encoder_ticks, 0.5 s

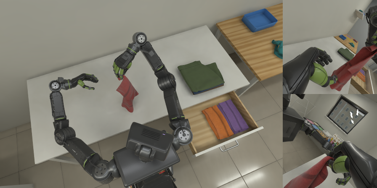R joints 95 13 -35 53 124 -110 -48, 456 -48 1248, -21 39 -90, -41 80 44, 0, tips 14 50 120, 23 57 126, 3 57 125, -13 51 121, -28 53 109. L joints 77 32 -46 55 126 -86 10, 552 120 1120, -59 -70 -40, -77 64 0, 43, tips 15 -18 124, 21 -76 126, 4 -76 125, -13 -76 121, -28 -79 110. Torso joints 376. Base. Camera -52 37 2066, 40 -15 -90, -40 -92 -2
3134,2198,1646,2646,3457,797,1499,0,14,50,120,23,57,126,3,57,125,-13,51,121,-28,53,109,2928,2408,1520,2678,3481,1070,2161,43,15,-18,124,21,-76,126,4,-76,125,-13,-76,121,-28,-79,110,376,0,0,2048

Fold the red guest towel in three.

3135,2197,1646,2644,3457,796,1498,0,20,78,102,19,34,115,5,46,120,-13,52,121,-28,54,109,2893,2411,1523,2792,3474,1125,2216,39,15,-19,124,21,-74,125,4,-73,125,-13,-75,121,-27,-77,110,376,0,0,2048
